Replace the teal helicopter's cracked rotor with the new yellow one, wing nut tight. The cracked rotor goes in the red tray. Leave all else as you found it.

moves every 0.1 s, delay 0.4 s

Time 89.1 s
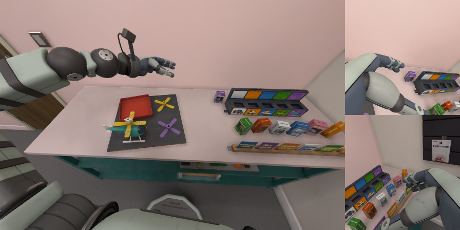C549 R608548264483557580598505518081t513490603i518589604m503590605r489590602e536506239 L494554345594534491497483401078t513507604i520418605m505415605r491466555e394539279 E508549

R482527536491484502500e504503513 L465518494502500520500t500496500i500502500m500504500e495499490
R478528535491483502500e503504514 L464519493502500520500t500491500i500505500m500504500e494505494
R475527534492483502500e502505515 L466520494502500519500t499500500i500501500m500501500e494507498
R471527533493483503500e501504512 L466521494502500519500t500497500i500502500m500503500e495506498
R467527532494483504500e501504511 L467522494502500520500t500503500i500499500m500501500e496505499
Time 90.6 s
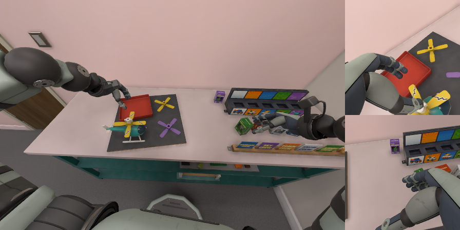C549 R569587311431569519553531579081t513490603i518589604m503590605r489590602e544510257 L448586338526597498508496400049t513491605i520430606m505429605r491466555e389540271 E508549

R453522516503488508500e511513521 L501505499
R454520516504489508500
R453520515505490508500 L501499499500500500500
R452521514505491509500
R452520513505492509500 L500499499
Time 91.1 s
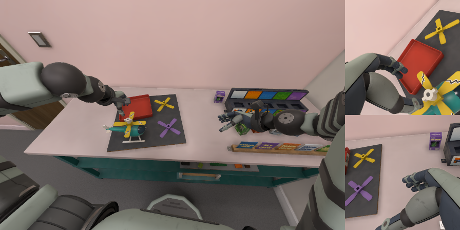C549 R543599322419559501525533591081t513490603i518589604m503590605r489590602e549516268 L444595337500600500509500400049t513491605i520430606m505429605r491466555e395533274 E508549

R452520512506492509500e505526525
R452519511506493509500e505528524
R452519510507494510500e499533525
R452520509507495510500e490537525
R450520508507496510500e490539523
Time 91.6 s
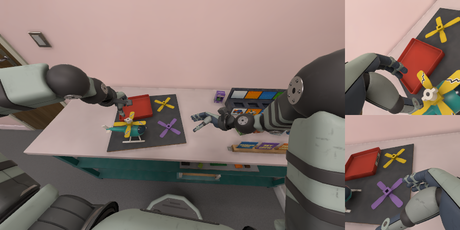C549 R517610330412546491504528596081t513490603i518589604m503590605r489590602e550528282 L444595337500600500509500400049t513491605i520430606m505429605r491466555e395533273 E508549

R450520507508498510500e498540521
R452519506508500510500e497543519
R457518505508502510500e495544516
R462517502507503509500e498544513
R473513501506504507500
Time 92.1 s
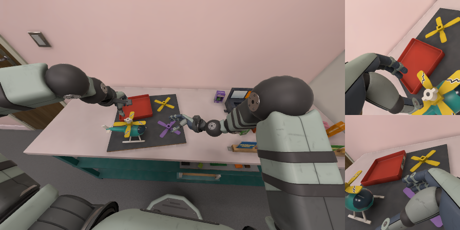C549 R491620336406532486491515598081t513490603i518589604m503590605r489590602e548547293 L444595337500600500509500400049t513491605i520430606m505429605r491466555e395533273 E508549

R483509500504504505500
R492504498
R498501498501501501500
hold
hold
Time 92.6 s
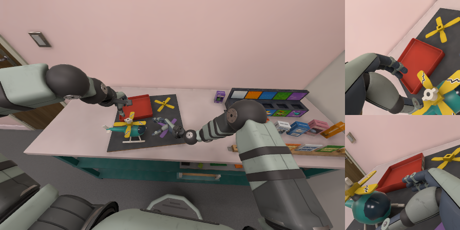C549 R473628338402519493493502600081t513490603i518589604m503590605r489590602e547564299 L444596337500600500509500400049t513491605i520430606m505429605r491466555e395533273 E508549

hold
hold
R501498498 L501499498
L501499497
R501498498
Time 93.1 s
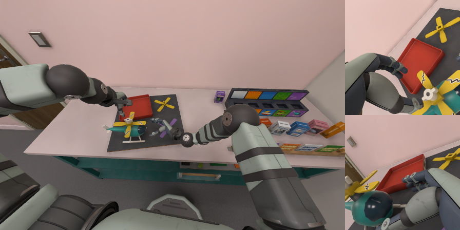C549 R471629338402518495495500600081t513490603i518589604m503590605r489590602e545567299 L444596337500600500509500400049t513491605i520430606m505429605r491466555e395533273 E508549

hold
L501499499
hold
R499500499 L501499499500504500500
R496500499e503505501 L501500499500511500500
R490501499e503507501 L500500499500520500500
R486502500e501509501 L500501498500529501500
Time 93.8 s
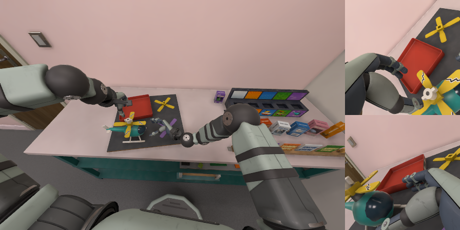C549 R471629338402518495495500600081t513490603i518589604m503590605r489590602e545567299 L444595337500600500509500400049t513491605i520430606m505429605r491466555e395533273 E508549

R482503500501501500500e492509500 L500503498500539501500
R479503499e489510500 L500504499500548501500
R476503498e492513500 L500505499500554500500
R476503499e497514501 L500505499500556500500
R479503498e500516501 L501507499500556501500
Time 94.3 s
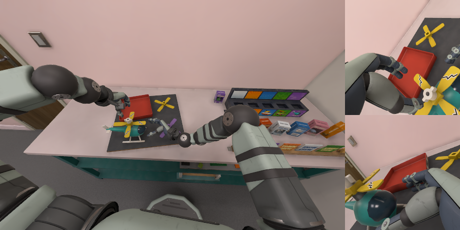C549 R467629338402517495495500600081t513490603i518589604m503590605r489590602e546568300 L444596337500600500482500402049t513491605i520430606m505429605r491466555e389540271 E508549

R481502498e497514500 L501507499501556501500
R485502498e496512500 L501507498500557500500
R488502498e496510500 L501508498500556500500
R493500499 L502507498500556500500
L503507498500555500500
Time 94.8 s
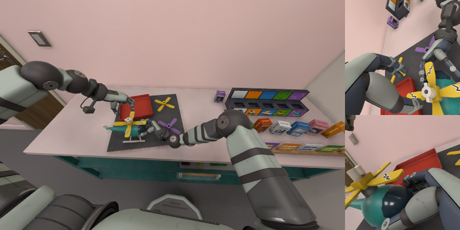C549 R455631338402518496496499600081t513490603i518589604m503590605r489590602e544574300 L444599337500600499411500455050t513491605i520430606m505429605r491466555e384549272 E508549

R501499498 L503506498500555500500e576467528
L501506497500556500500e577474520
L499504496500553500500e569484514
L499504497500545500500e555494511
L500502498500535500500e541499508
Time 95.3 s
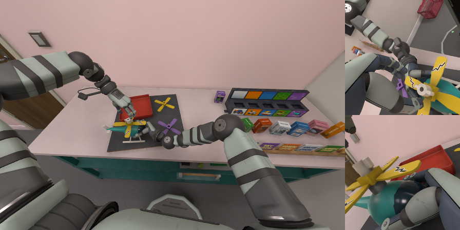C549 R449633338402518496496499600081t513490603i518589604m503590605r489590602e542578300 L444603336500600500414500551050t513491605i520430606m505429605r491466555e407535288 E508549

L500502498500525500500
L501501498500515500500
hold
hold
hold
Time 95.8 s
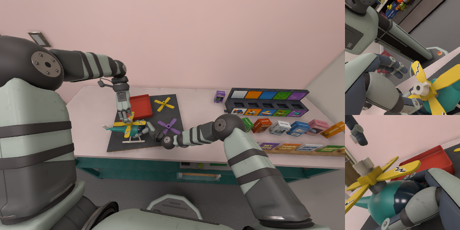C549 R449632338402518496496499600081t513490603i518589604m503590605r489590602e541578300 L443605336500600500481500598050t513491605i520430606m505429605r491466555e438526294 E508549

Rt500502501i500498501m500498500r500498500 L500504499500501500500
Rt500505501i500495501m500495500r500495500 L499509499500502500500
Rt500504501m500495500r500495500 L499513499
R501500500t500504500i500495500m500495500r500495500 L500513499
Rt500506500i500495500m500495500r500495500 L501511499
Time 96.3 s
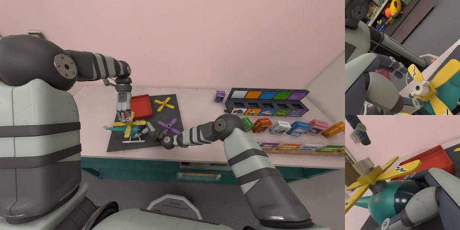C549 R449632338402518496496499600081t513490603i518589604m503590605r489590602e541578300 L443605336500600500495500600050t513491605i520430606m505429605r491466555e443526294 E508549

Ri500495500m500495500r500495500 L501508499
R501499498i500495500m500495500r500495500
Rt499500500i500495500m500499500r500495500
Rt500506501i500498500m500499500r500495500
Rt501519501i500493501m500495500 L501499498
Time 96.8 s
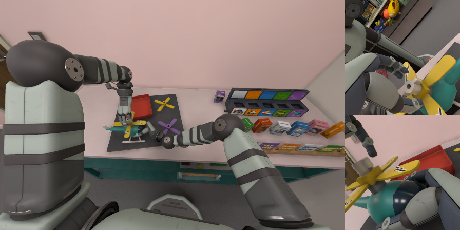C549 R449633338402518496496499600073t513496604i518581605m503583605r490583602e541578299 L442611336500600500496500600050t513491605i520430606m505429605r491466555e444529297 E508549

Rt501530499i500487501m500492500 Lt500499500i500501500m500502500
Rt501533497i499483500m500490500r500495500 L501499499501499500500t500495500i500505500m500505500
L501499499500497500500t500492500i500508500m500508500
L501499499500497500500t500490500i500510500m500510500
Lt500489500i500511500m500511500
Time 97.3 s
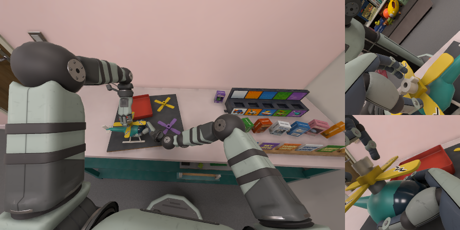C549 R449633338402518496496499600068t513499604i518578605m503581605r489576602e541578300 L442612336500600500496500600050t513491605i520430606m505429605r491466555e444529297 E508549

L501499499500499500500t500489500i500511500m500511500
L501499498500499500500t500489500i500507500m500511500
L500499498500499500500t500500499i500506500m500505500
L500499498500498500500t500496498i500502499m500501499
L501500498500496500500t501484495i499507498m500505497r500500499
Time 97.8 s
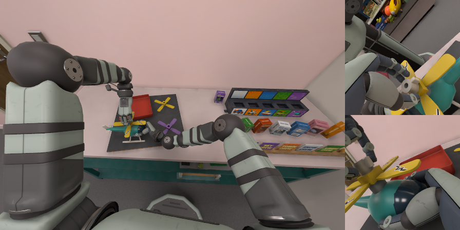C549 R449633338402518496496499600066t513501605i518578606m503581605r489577602e541578300 L442612336500600500493500600028t513481605i520441606m505441605r491466555e443529297 E508549

L501499499500493500500t503472490i498511496m500510495r500500497
L501499499500489500500t504471488i498512495m499511494
L501499498500483501500t504471488i498513495m499512494
L502499498501474500500t504471487i498513494m499513493r500500498
L502499498501466500500t504473489i498511495m500512494r500500498
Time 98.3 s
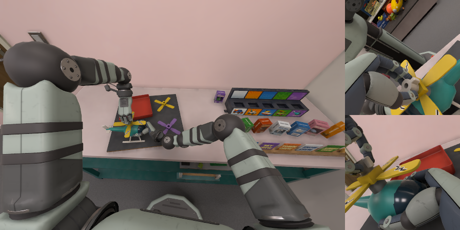C549 R449633338402518496496499600066t513501605i518578606m503581605r489576602e541578300 L442612336500600500490500599016t512477604i520449605m505449605r491466555e441529297 E508549

L501498499500457500500t506471487i497512495m499514493r500500498
L501498499500449500500t508471487r500500498
L502498500501445500500t512472487i498510496r500499498
L502498500501444500500t516472487m500516492r500499498
L502498500500444500500
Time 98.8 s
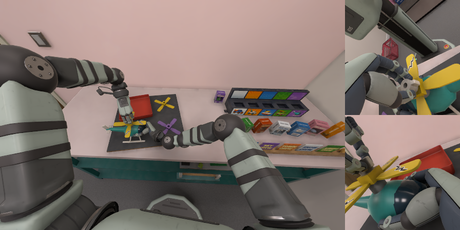C549 R449632338402518496496499600066t513501605i518577606m503581605r489576602e542578300 L442613336500600500447500585012t508474604i520452604m505448605r491466551e422531294 E508549

L502498500500445499500t511475490m502513494r500499498
L501498499501445500500t506479492i497510496m502509495
L501499499501444500500t504476490i496513495m501510495r500499499e473512470
L501499498500444500500t503473488i496515494m500512494
L501499499500444500500t504472487
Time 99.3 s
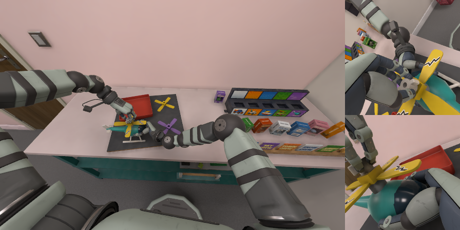C549 R450632338402518496496499600066t513501605i518578605m503581605r489576602e542578300 L443613336500600500401500513011t512473604i521450605m502449604r491465548e399535280 E508549

L501499500500445500500t504472487
L501499500500445500500e524476511
L500499499500446500500m501513493e531480524
L500499500500446500500e537485536
L500498500500446500500e552482541
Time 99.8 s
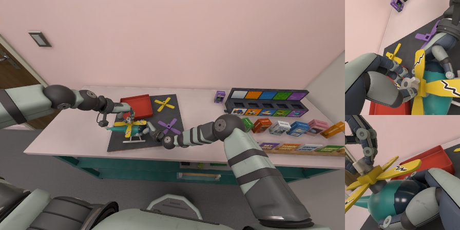C549 R450633338402518496496499600066t513501605i518578605m503581605r489576602e542578300 L443613337500600500434500425012t514474604i520449605m504450605r491464547e388538267 E508549

L501498500500445500500t503472487
L501498499500444500500e578476529
Rt499530497i499482500r502494500 L501499498500443501500e581481520
L501499498500444501500e576490514
L500499498500444501500e568499512
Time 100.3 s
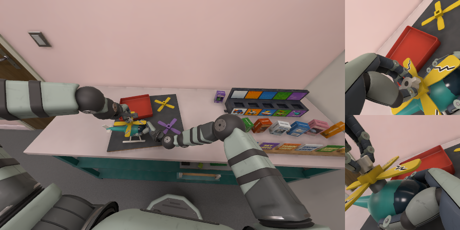C549 R449633338402518496496499600066t514501605i517578605m503581605r489576602e542578300 L442613337501600499534499406012t515474604i521448605m506449605r491464547e412525282 E508549

L500499498500444500500e558507513
L500499498499443500500e550515515
L500500499499444500500e541521517
L501500499500444500500t502472487i496516493e535525518
L501500499500444500500e527527519
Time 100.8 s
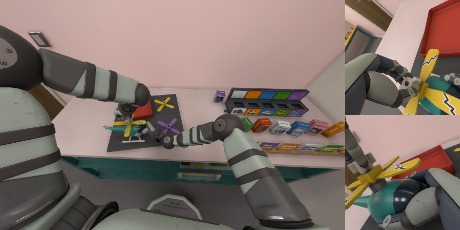C549 R449632338402517496496499600066t514501605i518578605m503581605r490576602e541578300 L442612337500600500595500468013t514474604i521449605m506449605r491464547e441520288 E508549

L501499499500444500500
L501499499500444500500e506527520
L502499498500445500500
L502499498500453500500t507472488i497515494e484514514
L502499499500462500500e475505509
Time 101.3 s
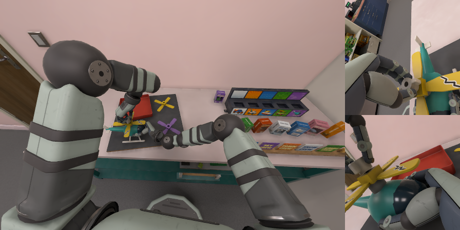C549 R449632338402517496496499600066t513501605i518578605m503581605r490576602e541578300 L442612336500600500578500563013t512474604i520449605m506449605r491464547e460529295 E508549

L502499498500477500500
hold
hold
L502499499
hold
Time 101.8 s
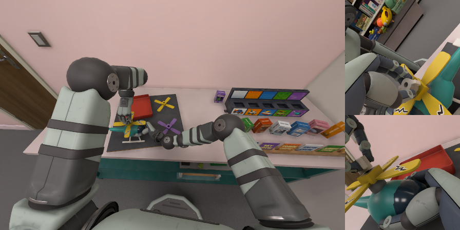C549 R449633338402518496496499600066t513501605i518578606m503581605r490576602e541578299 L442612336500600500502500600013t511474604i520450605m506449605r491464547e454537302 E508549

Lt506477491i498512495m499511494
L501499498500501500500t502491497i499505498m500505498
L501499498500503500500t500501500i499500500m501500500
L501499498500504500500i499499500m500499500
L502499498500504500500i500498500m500499500
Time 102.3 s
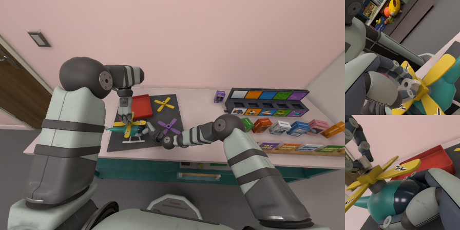C549 R449633338402518496496499600066t513501604i518577606m503581605r490576602e541578299 L442612336500600500495500600013t511474604i520450605m506449605r491464547e452537303 E508549

L501499498500504501500t501500500m500499500
L501499498500504501500t500501500i500497500m500497500
L501499498500504500500t501505500i500493500m500493500r500501502
L501499498500506500500t502509499i500490500m500491500r500501504
L500500499501510500500t502510500i500489500m500489500r500501504
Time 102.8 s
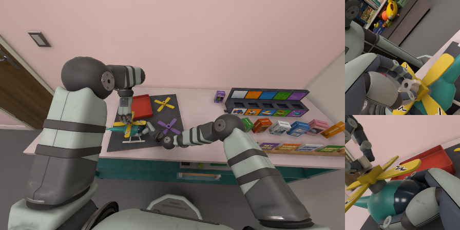C549 R449633338402518496496499600066t513501604i518578606m503581605r490576602e541578300 L442612336500600500501500600018t511477604i520448605m506447605r491464547e454537303 E508549

L500500499501516500500t501510500i500489500m500489500r500501505
L501499498500525500500t500507500i499492500r500501504
L501499498500534500500t500504500r500501504
L501499498500543500500
L500499499500551500500
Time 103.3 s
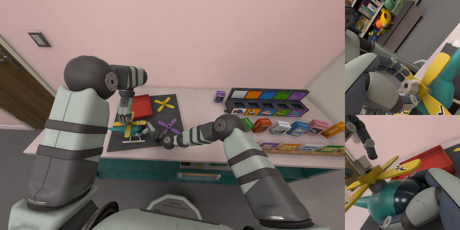C549 R449633338402518496496499600066t513501604i518578606m503581605r490576602e541578300 L442612336500600500513500599038t512486604i520436605m506436605r491465551e456536302 E508549

L500499499500554500500
L500499499500555500500
L500499499501555500500e508476469
L500499500501554500500
L500499500501555500500
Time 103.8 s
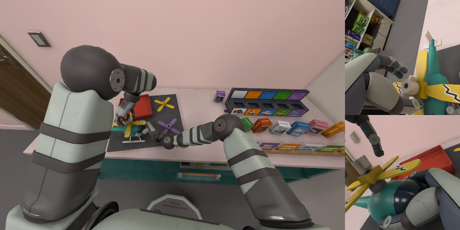C549 R449633338402518496496499600066t513501604i518578606m503581605r490576602e541578299 L442612336500600500575500566050t512492604i520430605m506430605r491467555e464530294 E508549

L500499500500554500500
L500500500500555500500
L500500500501555500500
L501500500501554500500
L501499500500555500500
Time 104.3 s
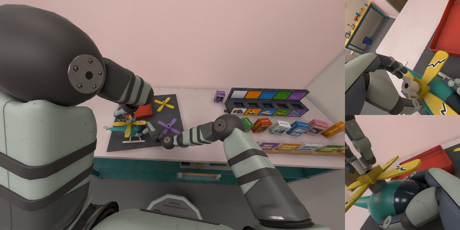C549 R449633338402518496496499600066t513501604i518578606m503581605r490576602e541578300 L442612337500600500596500473050t512492604i519430605m506430605r491467555e466517279 E508549

L502499500500554500500
L501499499501553500500
L501500499501554500500
L502499499500555501500
L502499499500555501500
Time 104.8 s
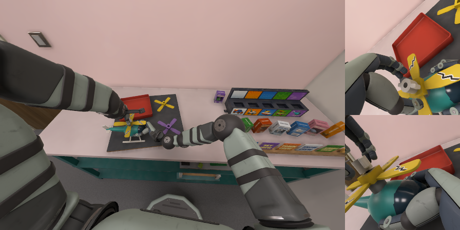C549 R449633338402518496496499600066t513501604i518578606m503581605r490576602e541578300 L442612337500600499523499403050t512492604i519430605m506430605r491467555e441509269 E508549

L502498499501556501500
L501499499501556500500
L501499499500555500500
L501499498500555500500
L501499498500556501500
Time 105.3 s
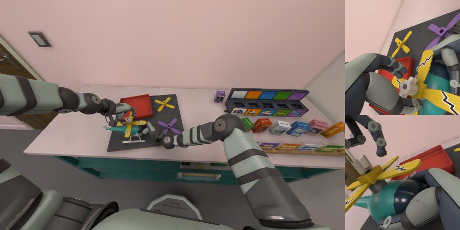C549 R449633338402518496496499600066t513501604i518578606m503581605r490576602e542578300 L443613337500600500440500420050t512492604i519430605m506430605r491467555e416515268 E508549

L500499497500555501500
Rt502530497r500495500 L501499497500555500500
L501499497499555500500
L500499498499555500500
L500499498500554501500
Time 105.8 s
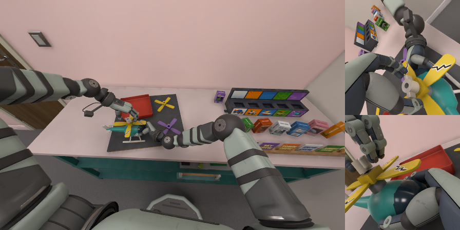C549 R449633338402518496496499600066t513501604i518578606m503581605r490576602e542578300 L443612337500600501401500516050t512492604i519430605m506430605r491467555e414526284 E508549

L500499498500554500500
L500499497500548500500
L500500498500539500500
L500499498500523501500
L501499498500509501500
